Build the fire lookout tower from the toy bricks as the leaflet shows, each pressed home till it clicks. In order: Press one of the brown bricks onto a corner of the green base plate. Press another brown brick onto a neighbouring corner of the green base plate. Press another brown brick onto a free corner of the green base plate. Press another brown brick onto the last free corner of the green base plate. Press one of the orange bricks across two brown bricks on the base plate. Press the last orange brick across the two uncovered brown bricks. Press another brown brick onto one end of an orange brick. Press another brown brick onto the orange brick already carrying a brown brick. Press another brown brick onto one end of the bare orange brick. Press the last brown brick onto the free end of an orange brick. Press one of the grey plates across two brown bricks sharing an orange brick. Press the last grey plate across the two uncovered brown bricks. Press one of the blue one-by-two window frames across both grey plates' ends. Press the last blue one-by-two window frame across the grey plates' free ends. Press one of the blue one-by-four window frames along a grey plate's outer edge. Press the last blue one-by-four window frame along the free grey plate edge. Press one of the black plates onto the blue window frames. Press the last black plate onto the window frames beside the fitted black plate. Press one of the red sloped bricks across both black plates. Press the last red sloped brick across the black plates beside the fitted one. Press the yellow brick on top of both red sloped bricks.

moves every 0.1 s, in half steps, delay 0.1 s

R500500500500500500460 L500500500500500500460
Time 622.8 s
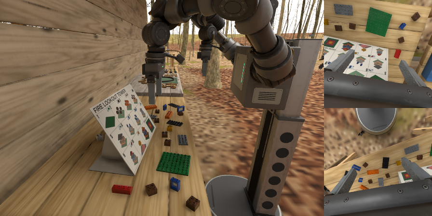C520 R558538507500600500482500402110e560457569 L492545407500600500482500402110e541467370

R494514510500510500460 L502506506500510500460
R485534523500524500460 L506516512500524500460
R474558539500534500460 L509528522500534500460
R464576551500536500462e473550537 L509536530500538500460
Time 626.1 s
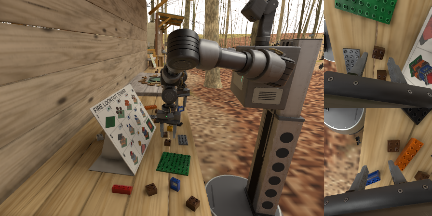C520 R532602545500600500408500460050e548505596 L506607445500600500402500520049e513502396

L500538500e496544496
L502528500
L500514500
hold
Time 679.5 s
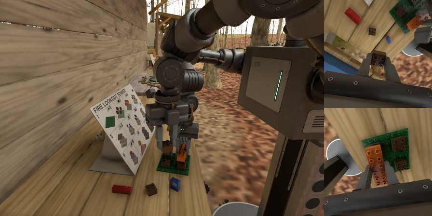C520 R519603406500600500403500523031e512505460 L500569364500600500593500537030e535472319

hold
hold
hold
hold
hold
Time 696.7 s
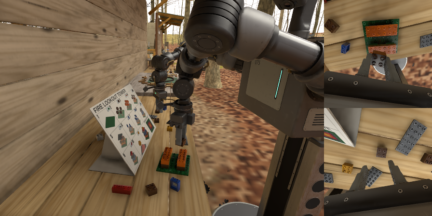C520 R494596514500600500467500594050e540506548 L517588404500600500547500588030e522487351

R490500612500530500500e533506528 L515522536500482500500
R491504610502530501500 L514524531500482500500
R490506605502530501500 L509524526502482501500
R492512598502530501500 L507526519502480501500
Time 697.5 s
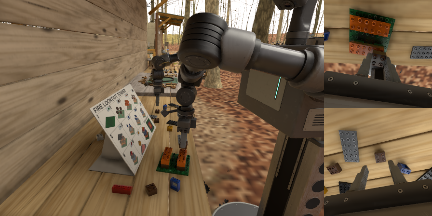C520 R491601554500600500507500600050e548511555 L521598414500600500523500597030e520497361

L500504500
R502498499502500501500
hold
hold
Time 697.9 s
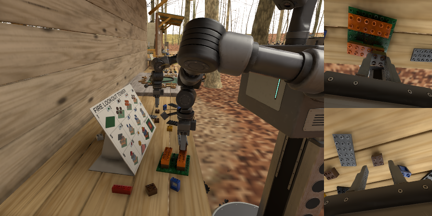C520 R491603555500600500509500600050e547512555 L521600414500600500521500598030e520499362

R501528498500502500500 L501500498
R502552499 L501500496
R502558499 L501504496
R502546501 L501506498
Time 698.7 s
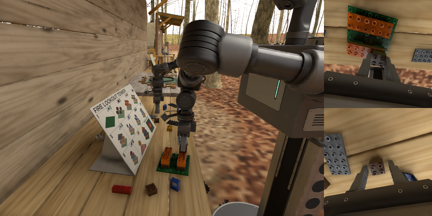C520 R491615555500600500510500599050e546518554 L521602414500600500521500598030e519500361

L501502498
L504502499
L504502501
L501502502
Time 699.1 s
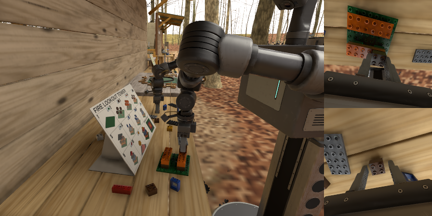C520 R491615555500600500510500599050e546518554 L521602414499600500521500598030e519501361

L499502504
L498504501
L498512499
L501520498
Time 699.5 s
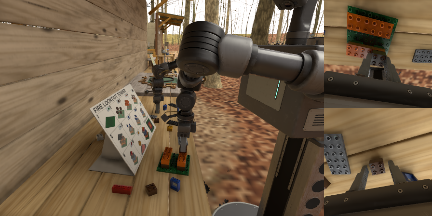C520 R491614555500600500510500599050e546518554 L521602414500600500521500598030e519501362

L501520498
L501514498
L501508498
L501504498
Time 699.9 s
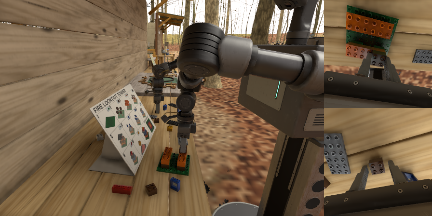C520 R491614555500600500510500599050e546518554 L521603414499600500521500598030e519502362

L501502498
hold
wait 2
R500500500500500500460 L501502498500500500510
R500500500500500500460
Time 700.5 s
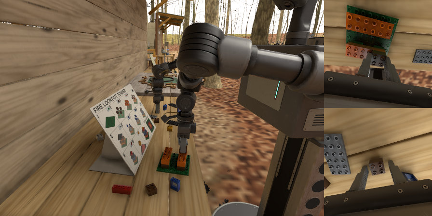C520 R491614555500600500510500599050e546518554 L521603414500600500521500598030e519501361

R501500498500500500460
R501500498500500500460
R500500500500500500469
hold
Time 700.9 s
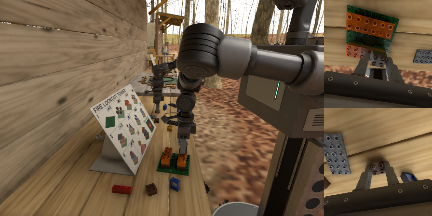C520 R491615555500600500510500599031e546518554 L521604414500600500521500598040e519502361

R501496498 L500494500
R503476488 L500472500
R504458472 L495448496
R510454438500502500500e507472504 L474442474
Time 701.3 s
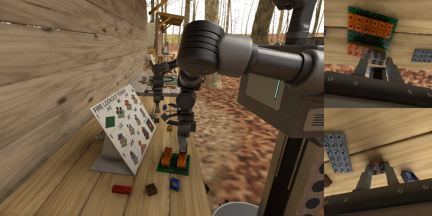C520 R491612553500600500510500599031e547517554 L521600414500600500521500598040e519500361

R517464405e502476501 L449452448
R518476387500502500500e493484494 L426478426
R518482382e485490487 L417500420
R520486383498502499500 L415508419
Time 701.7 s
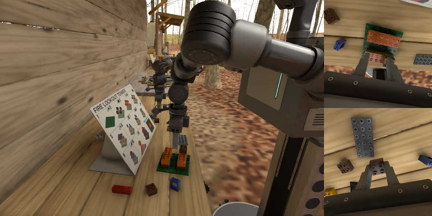C520 R495605535500600501512499599031e547513554 L510592403500600500521500598040e520493352

R522486383498504499500 L415508419
R521486385 L415508419e501502461
R520486383 L417510420
R520486383e449478448 L419510422
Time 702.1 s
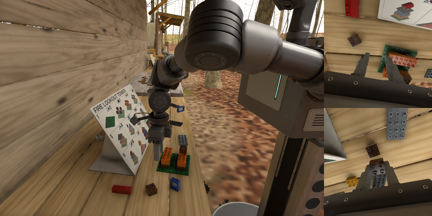C520 R499602511499600500513500599031e542511550 L492594386500600500521500598040e520494341

R520486383500502500500e445470438 L427510429
R519484385500504500500e445474432 L442506443
R521486383e445482426 L456504458
R521486385499502498500e448490422 L477502479e497512495
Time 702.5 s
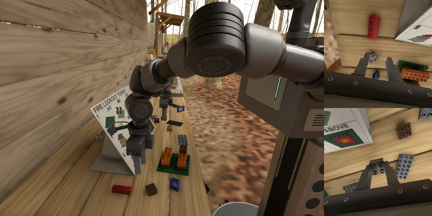C520 R502599487499600501515499599031e531507538 L479596373500600500521500598040e520497336

R520486383e447492416 L492500491e497510497
R520486383498502499500e452478407
R520484383e457468398
R521484385500502500500e462474393
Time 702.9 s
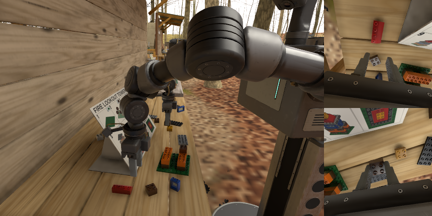C520 R506597464500600500516500599031e520504520 L477596371500600500521500598040e520498335

R521486385500502500500e467486392
R519486385e473490392
R519486385500502500500e479492392
R520486383e486492392
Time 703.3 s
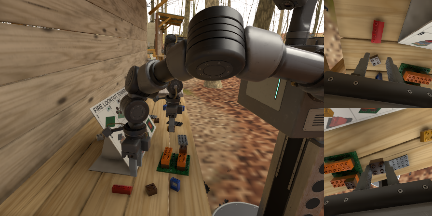C520 R510594440500600500517500598031e513500498 L477596371500600500521500598040e520498335

R521486383498502499500e493496388
R521488383498502499500
R520490387500504500500 L500500500
R519498391
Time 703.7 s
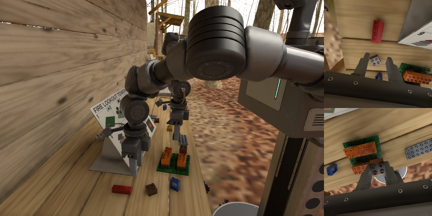C520 R515591417500600500519500598031e511499476 L477596371500600500521500598040e520498335

R516504401
R512520431
R505530460498502501500
R503524484
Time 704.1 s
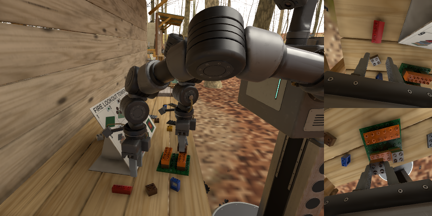C520 R518593399500600501520499598031e513501456 L477596371500600500521500598040e520498335

R501510496
hold
hold
hold
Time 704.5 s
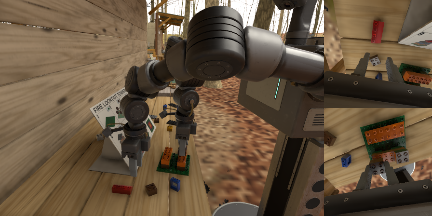C520 R518596398500600500521500598031e513504454 L477596371500600500521500598040e520498335

R499512502
R499524502
R502528501500498500500
R502524501
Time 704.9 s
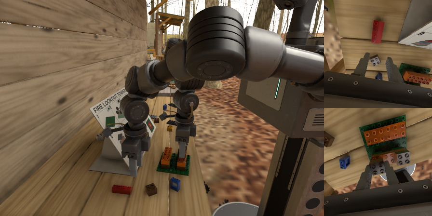C520 R518599398500600500521500598031e513505454 L477596371500600500521500598040e520498335

R500520500
R500514500
R499508502
hold
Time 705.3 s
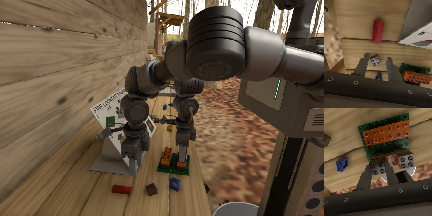C520 R518602398500600500520500598031e513508453 L477596371500600500521500598040e520498335

hold
R502500501
R502500499
R503500497
R499502496
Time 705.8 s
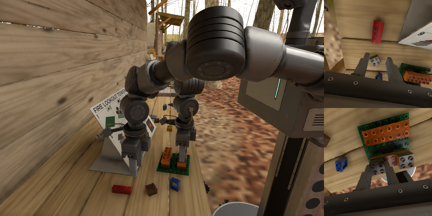C520 R518603398500600500520500598031e513509454 L477596371500600500521500598040e520498335

R496504499
R498512501
R499518502
R501518502
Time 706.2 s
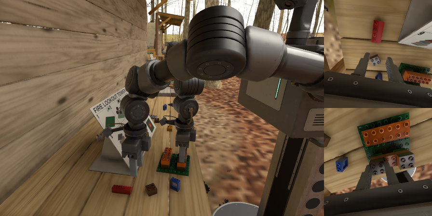C520 R518603398500600500520500598031e513509453 L477596371499600500521500598040e520498335

hold
R501508502e500500500
R501502502e500496500
Re499498502
hold
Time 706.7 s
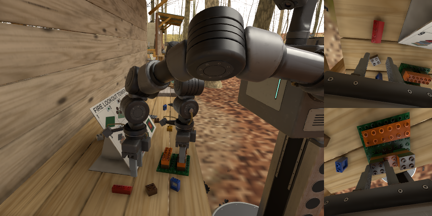C520 R518603398500600500520500598031e513509453 L477596371500600500521500598040e520498335

hold
R499502502
hold
R499502502500500500519 L500500500500500500509
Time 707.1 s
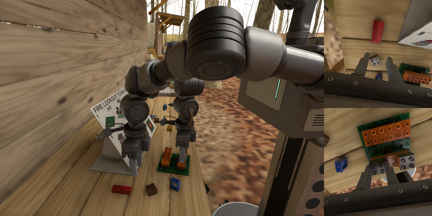C520 R518603398500600500520500598031e513509453 L477596371500600500521500598040e520498335

hold
hold
hold
R500484500 L502500501500498500500
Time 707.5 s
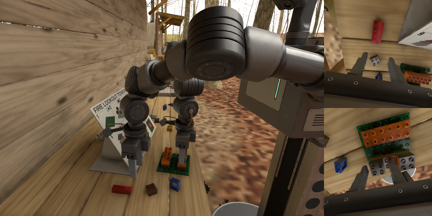C520 R518604398500600500520500598050e513509453 L477596371500600500521500598049e520498335

R500456500 L504500499500492500500
R496440522 L506500500500486500500
R487444559500496500500 L509502498500484500500
R479462594 L509502498498484499500
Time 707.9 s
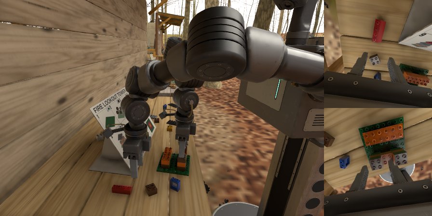C520 R517595401499600500520500598050e513504455 L478596371500600500515500599049e520498335

R474482611501494498500e490476605 L510502501498482499500
R473498615501494498500e495482611 L510502501500482500500
R473504613500494500500e500492608 L511502497500484500500
R473504615502496501500 L512502495500484500500
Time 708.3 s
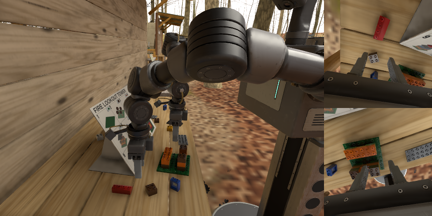C520 R512592423500600499516501599050e511499476 L480597371500600500503500600049e520499333

R472504617502496501500 L513502498500484500500
R474506617500494500500 L515502500500484500500
R475506616500494500500 L515502498500484500500
R475506616500494500500 L516504496500484500500
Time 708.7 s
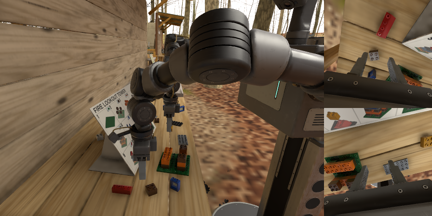C520 R507593446500600500512501599050e513499499 L482597371500600500491500600049e520500331

R473504615e537496596 L516506496500484500500
R473506615502496501500 L513506498500484500500
R473506613502494501500 L513506498501484498500
R472506617500494500500 L513506498501484498500
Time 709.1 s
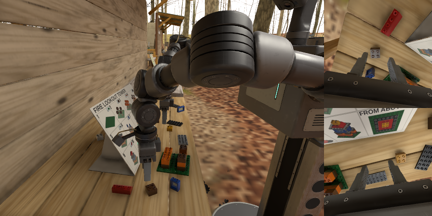C520 R501594470500600500509500600050e520499519 L485598370500600500480500598049e521501328

R472504617500496500500 L511506497500484500500
R475506616500496500500 L511506499500484500500
R475506616502494501500 L509506498500484500500
R474510611502494501500e538506549 L509508498500484500500
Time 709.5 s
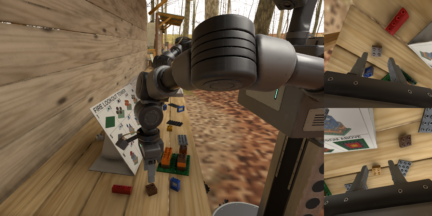C520 R496596493500600499505501600050e530501535 L487600370500600500469500595049e521502326

R476518603502494501500e529508536 L507508498500484500500
R480528582e520512525 L504512499500486500500
R489538551500496500500 L504518499500488500500
R493534523 L504518499500492500500
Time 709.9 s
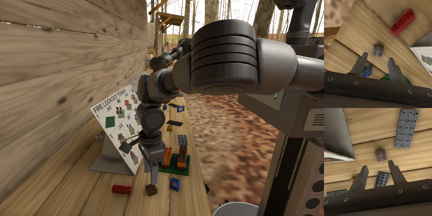C520 R491600512500600500502500600050e536503543 L489602369500600500459500591049e521504325

R498518508
hold
hold
hold
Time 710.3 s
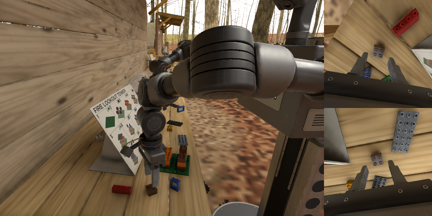C520 R491603514500600500501500600050e536506544 L489604369500600500457500590049e521506325

hold
R500500500
R501514498 L500514500
R499540498500498500500e492538498 L498540499
